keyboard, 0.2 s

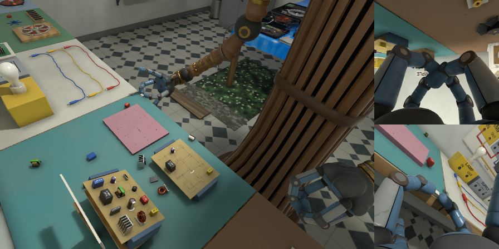R -173 643 842, -74 1 -67, -67 1 74, 13, tips 0 -15 163, 134 0 168, 0 17 163, -133 0 168. L 293 518 231, -75 64 -17, 60 54 -59, 0, tips 0 -4 134, 8 6 151, -3 -6 152, -7 7 151. Base. Camera 652, 4 70 71, 100 -6 0

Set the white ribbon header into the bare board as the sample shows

R> x13 index -5 0 3 ring 5 0 3
